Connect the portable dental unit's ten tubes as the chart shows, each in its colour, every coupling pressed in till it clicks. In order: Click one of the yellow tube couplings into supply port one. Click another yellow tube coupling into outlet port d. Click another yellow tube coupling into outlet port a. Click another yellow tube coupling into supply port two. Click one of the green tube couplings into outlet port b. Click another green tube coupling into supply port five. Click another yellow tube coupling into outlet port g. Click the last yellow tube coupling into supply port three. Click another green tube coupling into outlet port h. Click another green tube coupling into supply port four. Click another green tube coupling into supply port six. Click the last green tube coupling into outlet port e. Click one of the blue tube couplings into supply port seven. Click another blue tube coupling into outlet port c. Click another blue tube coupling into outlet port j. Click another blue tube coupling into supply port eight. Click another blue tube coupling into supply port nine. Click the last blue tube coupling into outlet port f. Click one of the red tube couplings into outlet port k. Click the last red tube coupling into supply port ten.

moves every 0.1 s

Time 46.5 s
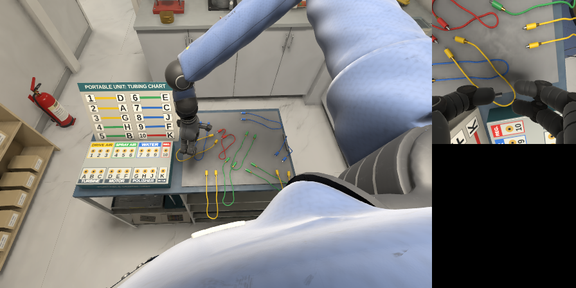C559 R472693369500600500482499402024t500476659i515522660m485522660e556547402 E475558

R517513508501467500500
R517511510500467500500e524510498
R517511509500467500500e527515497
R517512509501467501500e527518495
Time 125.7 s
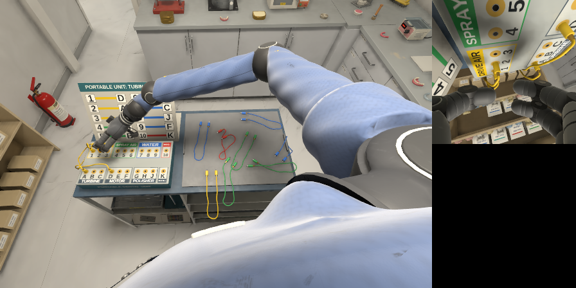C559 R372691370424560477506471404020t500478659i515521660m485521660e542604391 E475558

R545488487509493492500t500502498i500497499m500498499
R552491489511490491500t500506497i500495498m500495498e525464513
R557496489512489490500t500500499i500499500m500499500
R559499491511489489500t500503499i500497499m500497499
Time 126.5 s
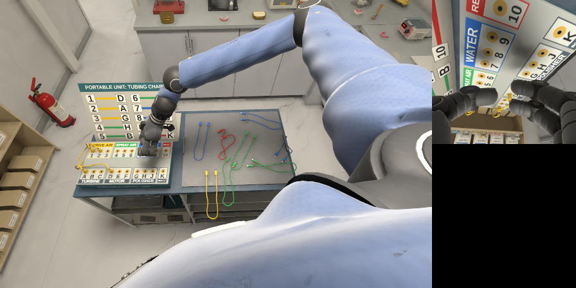C559 R421688362450584481532498405016t500480658i515519660m485518660e565577399 E475558

R559500492509486488500m500501500e516472503
R559500492508486488500
R560501491507486487500
R560503491506486487500
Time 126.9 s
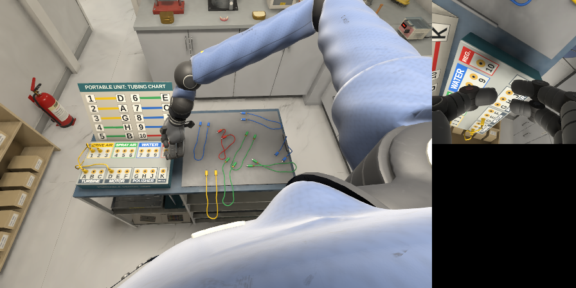C559 R449689359468593485550503414017t500479658i515519660m485519660e573567399 E475558

R559505493506486487500e510483500
R558511493505486487500e506486500
R557515494505485487500e505491500
R556520494504485487500e502496500
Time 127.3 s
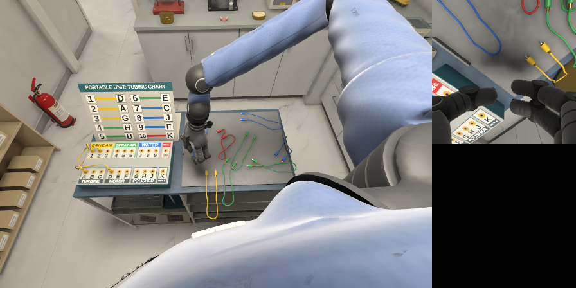C559 R475694357487598488568500427017t500479658i515519660m485519660e578562399 E475558

R555522494503486487500
R550524496503486488500
R543525496502487489500
R530526497502491491500e489509502
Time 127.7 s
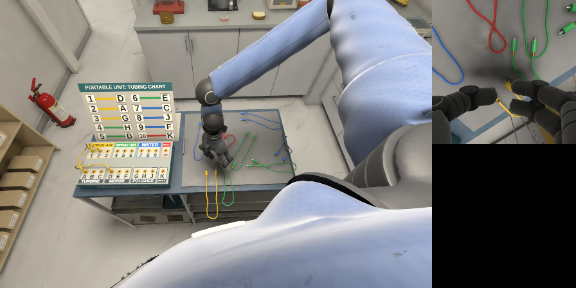C559 R498704355505599491581491442017t500479658i515519660m485519660e579564398 E475558

R518524497501494494500
R507514498501497496500
R502504499
hold
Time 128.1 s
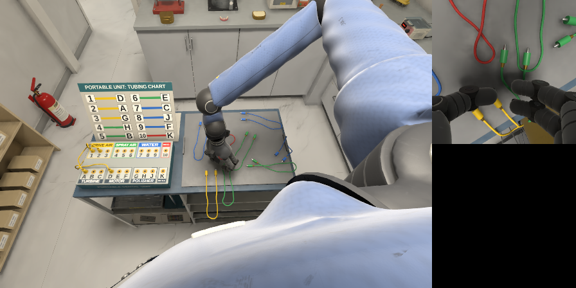C559 R503711355511599493583486446017t500479658i515519660m485519660e575567399 E475558

R500499499500500500500
hold
hold
hold
R499498498
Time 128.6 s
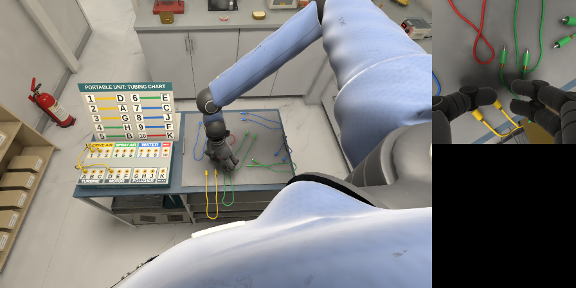C559 R503711355511599492583486446017t500479658i515519660m485519660e575567399 E475558

R501501501501501501500
R504507506502503502500
R507512510502505503500
R508515512503506504500e529512491
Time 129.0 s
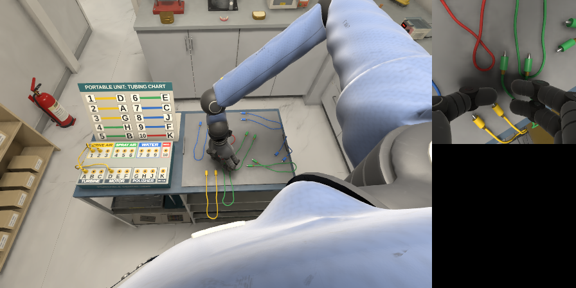C559 R505715358508599494581490442017t500479658i515519660m485519660e580568398 E475558

R507516509503504503500e527518490
R503513504e519520491
R500509499
R498506499
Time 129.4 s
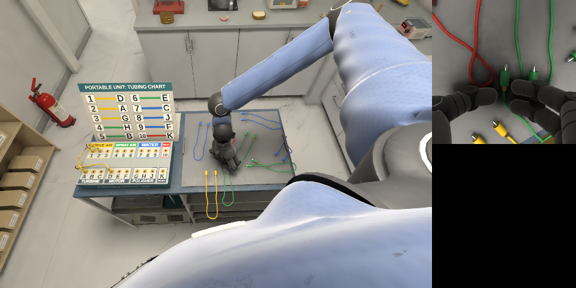C559 R506721361506600496579493439017t500479658i515519660m485519660e586576394 E475558

R498503499
hold
hold
R501500498500501501500t500501500m500499500
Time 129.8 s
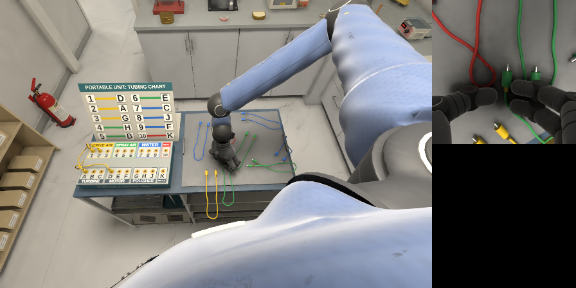C559 R506722361506600496579493439017t500479658i515519659m485519660e586576395 E475558

Rt500505500i500496501m500495500
R500499498
Rt500505500m500495500
Rt500504500i500495500m500495500
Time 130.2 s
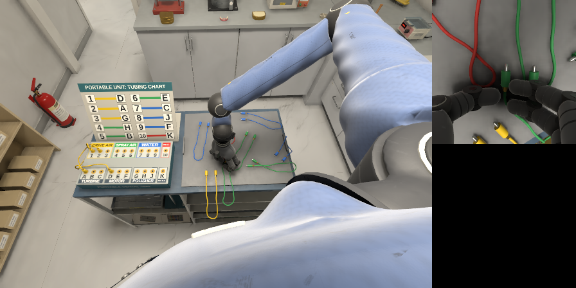C559 R506721361506600496579493439009t500484658i515515660m485515660e586576395 E475558

Rt500503500i500495500m500495500
Rt500503500i500500501m500495500
Rt500504500i500502500m500495500
Rt500504500m500495500
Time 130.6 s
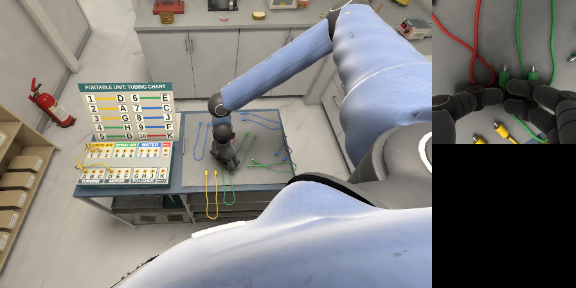C559 R506721361506600496579493439001t500488659i515513660m485509660e587576395 E475558

Rt500499500m500495500
Rm500494500
R500498498t500503498i500497499m500497498
R500496498
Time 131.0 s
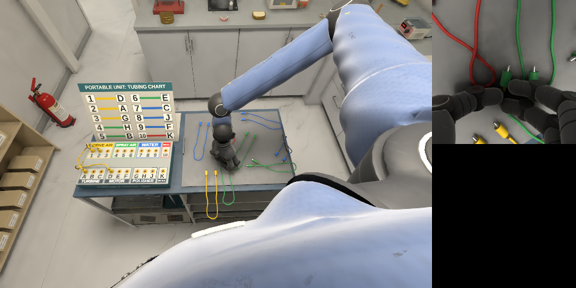C559 R506721361506600496579493439000t500487659i515515659m485505661e587576394 E475558

R500493499
R500489499t500505498m500498498
R499484498t500505497i500497499m500497498
R499480498t500505497
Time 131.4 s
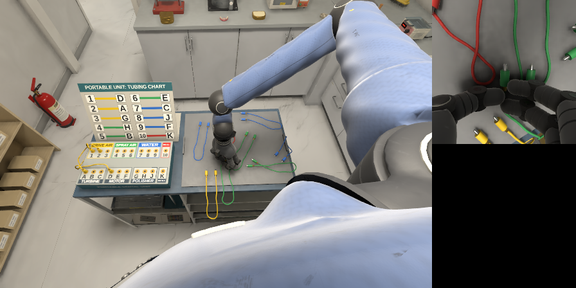C559 R506717361505600496579494439000t500489659i515514659m485506660e588573394 E475558

R499482499t500506496i500496498m500496497
R499486499i500495498
R500491499t500506496m500495497
Rt500506496
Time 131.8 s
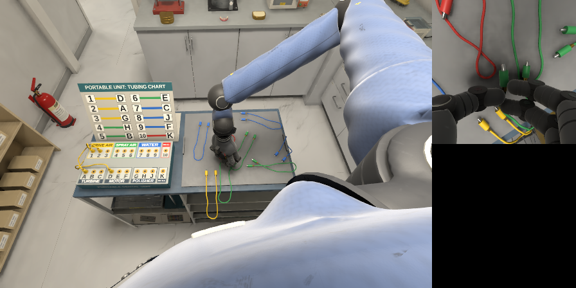C559 R506711361505600496579494439000t500490658i515513659m485506660e590570395 E475558

Rt500507496i500495498m500495497
Ri500495498m500495497
Ri500496499m500496498
Rt500503499i500498500m500498500
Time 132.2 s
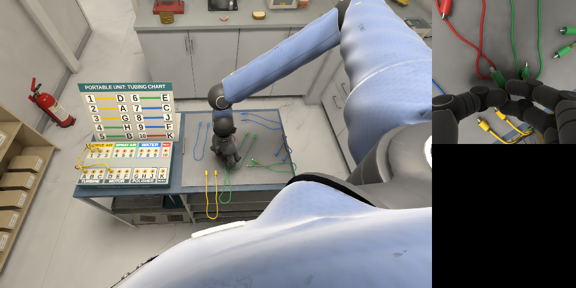C559 R506711361505600496579493439000t500493657i515511659m485504658e590570395 E475558

Rt500502499
Rt500501499i500499500m500499500
R499495499
R499483499
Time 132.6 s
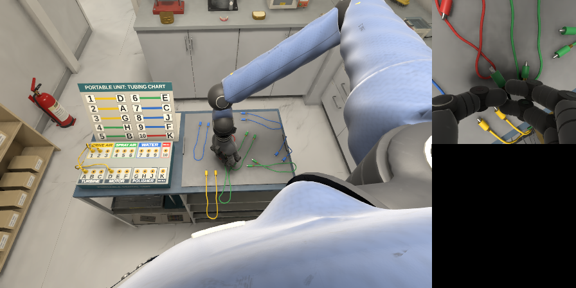C559 R506711361505600496579493439000t500492658i515511659m485504659e590570395 E475558

R500464499t500502499e510478500
R503439499501503502500t500503498i500498499m500498499e522461496
R506425499501505504500m500497499
R509433499499507508500t500504498
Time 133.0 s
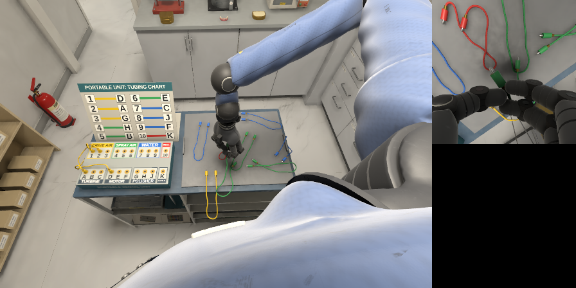C559 R508687361501600497576497436000t500492658i515511659m485504659e600555392 E475558

R509446499498508511500i500497499
R510452500498508512500t500505497m500497498
R509452501498509513500i500496498m500496498
R509450501497510513500t500504498i500497499e567486451
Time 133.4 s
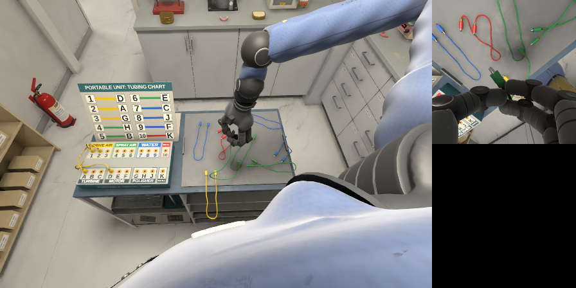C559 R511665362483598496567509426000t500493658i515510659m485503659e628548377 E475558

R510447500497510513500t500502499i500499500m500499500
R510446500497509513500
R511443501495510513500
R512436502494511513500m500498499
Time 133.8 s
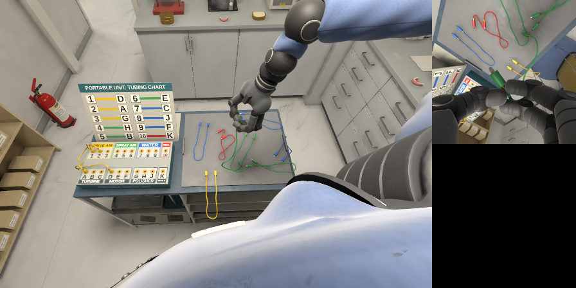C559 R516641363463593495552516416000t500493658i515510660m485504660e653545355 E475558

R513430502493512512500
R510421501490513512500i500499499
R505415501488514511500
R492427500487514506500
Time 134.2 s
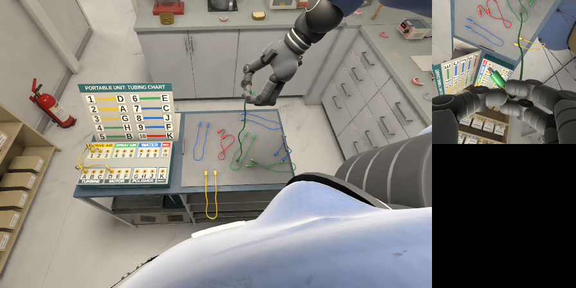C559 R520607364447584493531512406000t500493658i515510659m485504660e667546334 E475558

R476446498485513501500
R462470498483513498500e477480534
R454488497483513497500e470477539
R450495496483513496500e464476542
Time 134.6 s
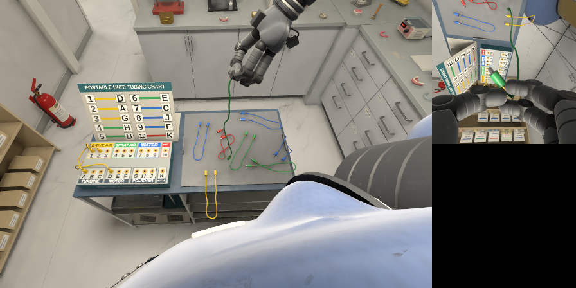C559 R506592363446583485511490401000t500493658i515510659m485504660e657537349 E475558

R451498494483512495500
R452498494484513495500
R452498494486513494500
R452499494486513493500e456485536
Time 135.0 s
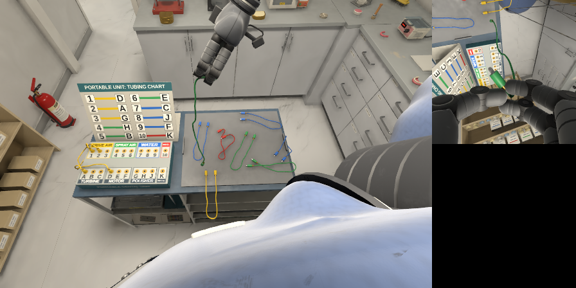C559 R485591360450583475490466407000t500493658i515510659m485504660e637527368 E475558

R451498495486513493500e455487533
R452498495487513493500e454491530
R452499495488513493500e454493527
R452499495490511493500i500499500m500500499e453495526
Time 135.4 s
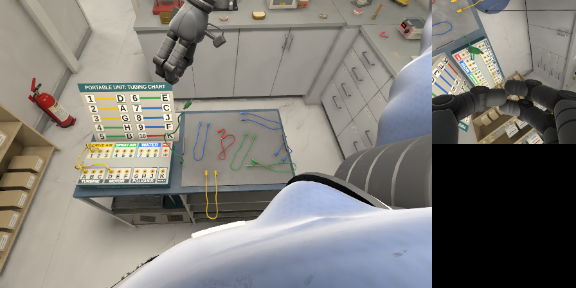C559 R464591358454583467467450420000t500493658i515510659m485504660e614520383 E475558

R453499494492509494500t500503498e453496523
R452499494494505496500i500499500m500499499e452495520
R452499494496501497500t500503498i500498499m500498499e452495518
R456506495497500498500t500504498e454501515
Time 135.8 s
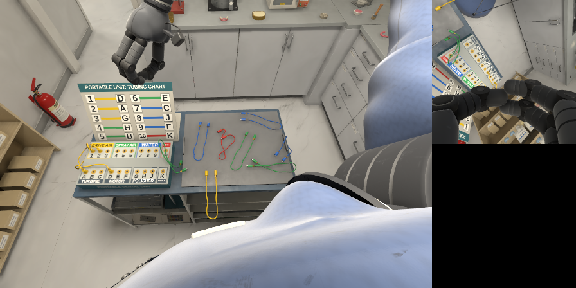C559 R443592356459583462457445428000t500494658i515509659m485505659e589517392 E475558

R461516495498500499500t500503499e460509513
R473532496502501502500t500499500i500502501m500501500e478518510
R483546498507502505500t500499500e493527508
R478555498510503507500e488533509
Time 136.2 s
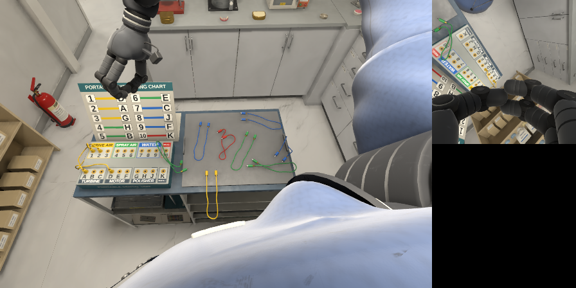C559 R431606355457583464457447427000t500493658i515509659m485506659e577523397 E475558

R463557498511505509500e475536510
R448557499511505509500t500501500m500499500e461538511
R438554500512504508500e450539510
R435552500512505508500e447540507
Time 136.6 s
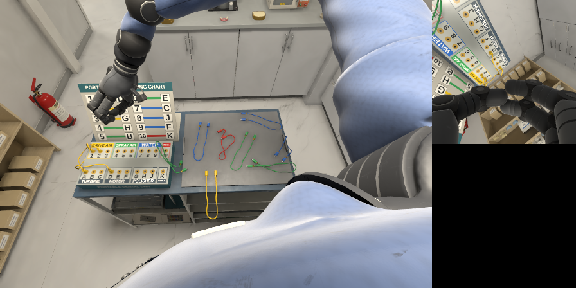C559 R408631356446582479459453422000t500493658i515510659m485506659e556538402 E475558

R435551500512505509500e449544502
R437553500513505510500e450550499
R437558497513506511500e449559494
R435555492514506512500e449559490
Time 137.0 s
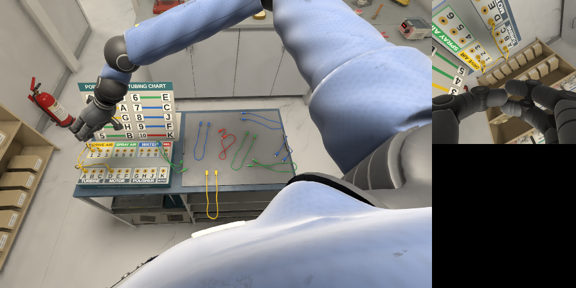C559 R379654356435576496459461417000t500493658i515510659m485506660e532558401 E475558

R437558484514506512500e449564484
R450558479514506513500e460567480
R467557476514506513500e471565478
R484551481511504510500e482552481
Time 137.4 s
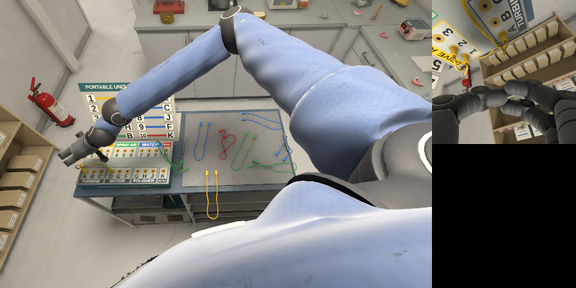C559 R357680349424563515458470414000t500493658i515510659m485506660e512585393 E475558

R494543489e489537485
R498533496502501503500e494524490
R500525498
R501514499
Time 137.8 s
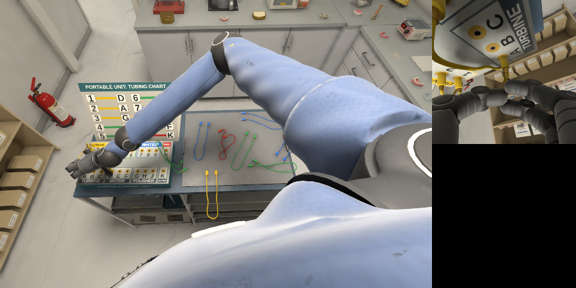C559 R354695346421559519458472414000t500493658i515510659m485506660e508596388 E475558

R500505499501500500500
R500500499
hold
hold
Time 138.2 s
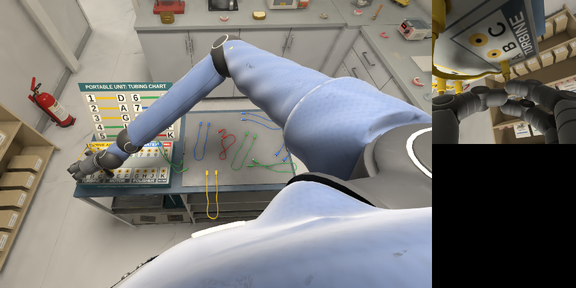C559 R355697346421559519458473413000t500493658i515510659m485506660e508597388 E475558

hold
R500499500
hold
hold
hold
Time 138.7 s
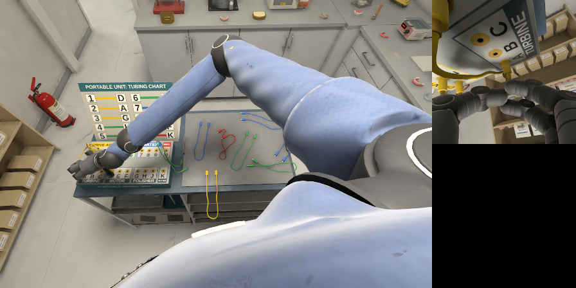C559 R355697346421559519458473413000t500493658i515510659m485506660e508597388 E475558

R503494499
R506488499
R507486499
R506488498
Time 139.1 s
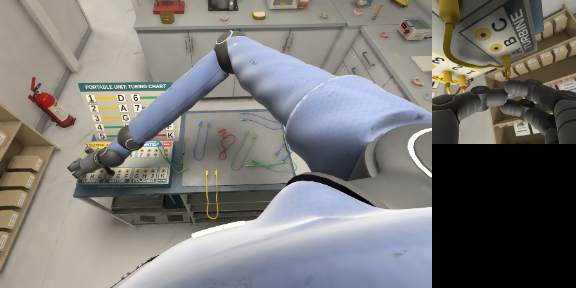C559 R357692346421559519458473413000t500493658i515510659m485506660e510595389 E475558

R503493499
R500497499
hold
hold
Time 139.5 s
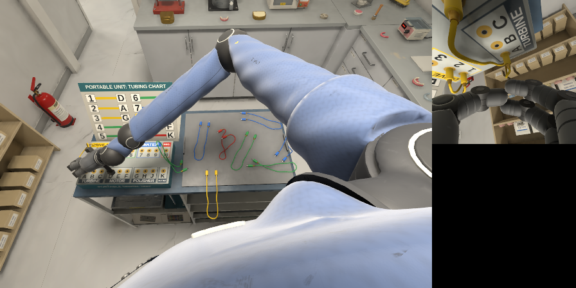C559 R358691347421559519458473413000t500493658i515510659m485506660e512594390 E475558

hold
hold
R500481498499501500500e501489504
R499461498498502499500e503479508
R499444499495503498500e505474509
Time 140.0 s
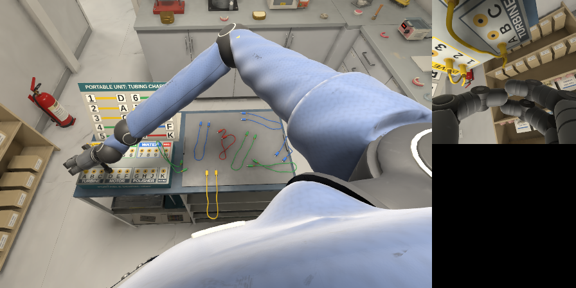C559 R358683346422559520457471414000t500493658i515510659m485506660e512590392 E475558

R499433499493505497500e504469510
R499423500492506496500e497460509
R498418499491506496500e492455507
R498415499491507495500e487449506
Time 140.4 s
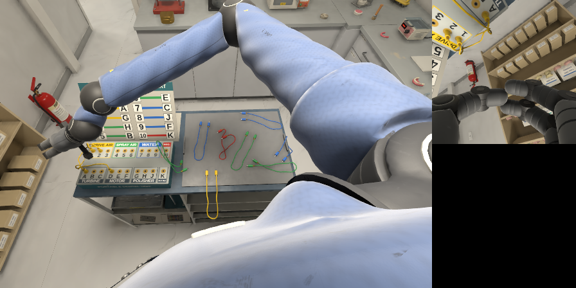C559 R358651346425564518449463422000t500493658i515510659m485506660e512574396 E475558

R498415499491507495500e483442502
R498415499492507495500e483438501
R500415499492508495500e485436497
R508416501492508495500e494436497
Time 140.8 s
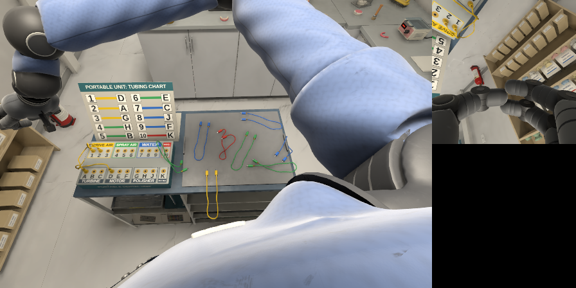C559 R358615346431570517439457433000t500493658i515510659m485506660e506548396 E475558

R521421504492508495500e509441499
R543438509492508495500e531454504
R562456513492508495500
R574478516492508495500
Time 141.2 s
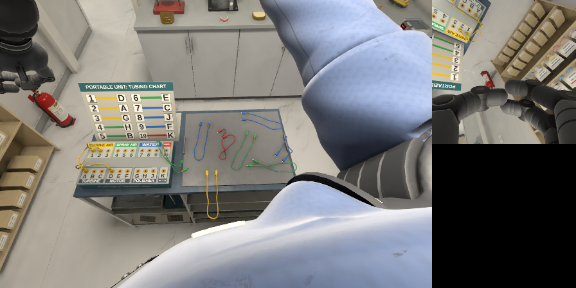C559 R377588351437576516430453447000t500493658i515510659m485506660e519527398 E475558

R578494517492508495500e570497510
R579502517492508495500e576501507
R578503516493508495500e578503503
R577502515493508495500e578506498
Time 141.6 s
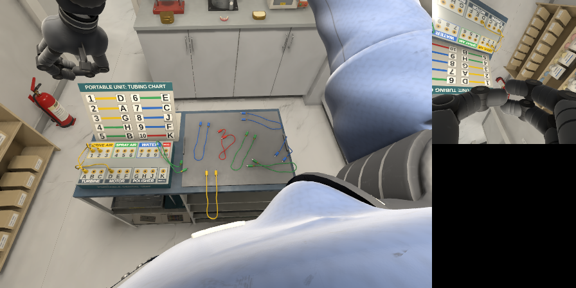C559 R411587359443581514422452461000t500493658i515510659m485506660e550527401 E475558

R576502515493508494500e578507494
R574503515493508494500e578506489
R573503515493508495500e578507483
R572503515494508495500t500500499m500500499e578508479
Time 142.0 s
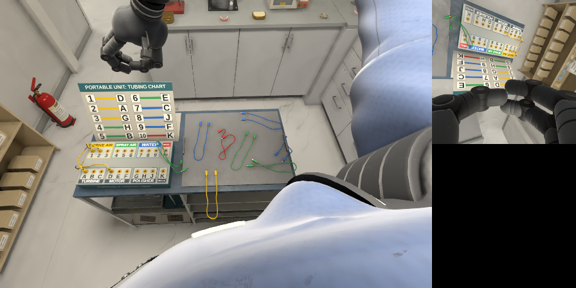C559 R444589366450586513415454476000t500493658i515510659m485506660e584529396 E475558

R572502515494508495500m500500499e576507473
R572502515494508495500m500500499e575508468
R572502515494508495500m500499500
R573502515494509495500
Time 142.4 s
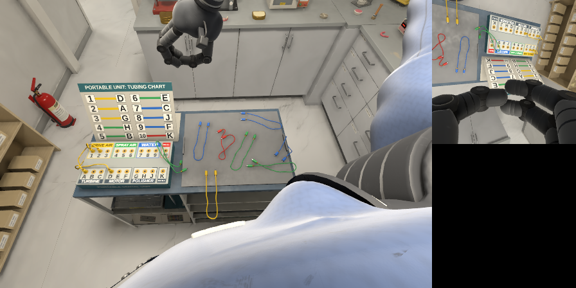C559 R476590374456589511410457490000t500493657i515510659m485506659e616532383 E475558

R574503515494509494500
R576505515494509494500e563510452
R576510514495509494500t500501500
R576517512495510495500
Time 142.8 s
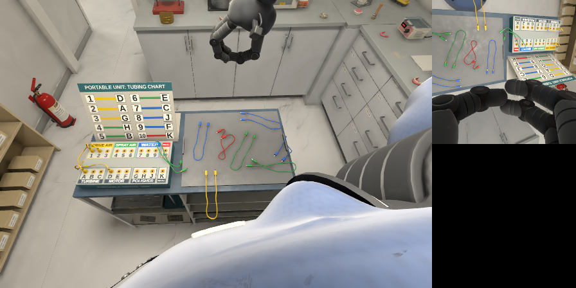C559 R509593381464593509407463506000t500493657i515510659m485505659e644537364 E475558

R574528510495510494500e551517447
R571537507495510494500e543514447
R564547504496510494500
R554557501496510494500
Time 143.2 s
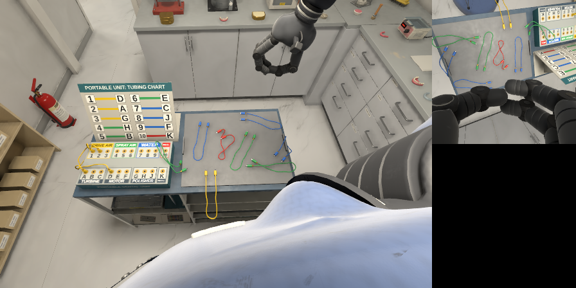C559 R540610386471596507407471523000t500493658i515510659m485506659e663545342 E475558

R540566499496510494500
R521572499497510494500
R495574499498510494500
R472572498498510495500e475511539
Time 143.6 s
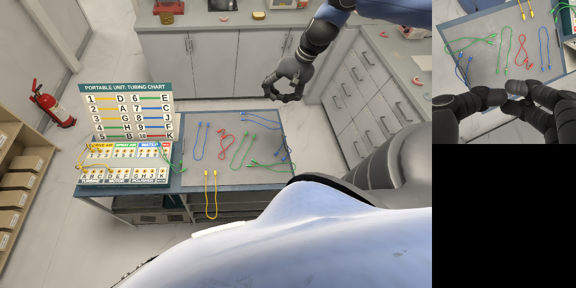C559 R550642387480598504410480538000t500493658i515510659m485506659e663550340 E475558

R459564498498510495500e464512550
R454555498499509495500
R452551497499508496500
R451549496499509496500
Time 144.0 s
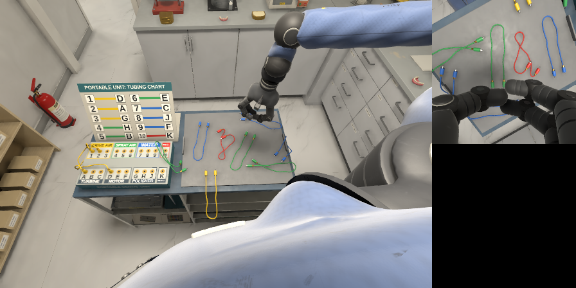C559 R532668386488599502415488551000t500493658i515510659m485506659e644557363 E475558

R451547496499509496500e444524546
R450545496499508496500e440525542
R449543496499508496500e438528537
R447542495499508496500e437530532
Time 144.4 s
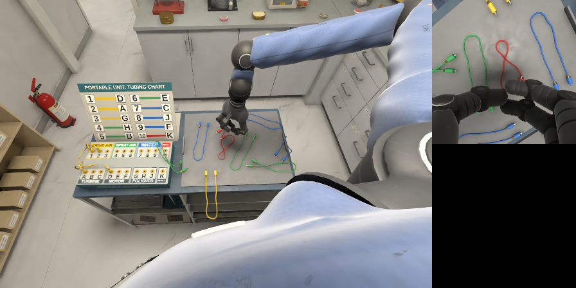C559 R511689385495600500421496562000t500493658i515510659m485506659e616568383 E475558

R447540495500508497500e437530526
R454534495500506497500e446526519
R464526496500504498500e458521512
R479513497
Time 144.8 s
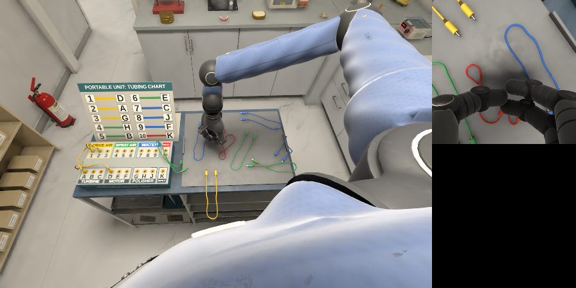C559 R492705383500600499428501569000t500493658i515510659m485506659e591579392 E475558

R494503497501501500500
R500499498
hold
hold
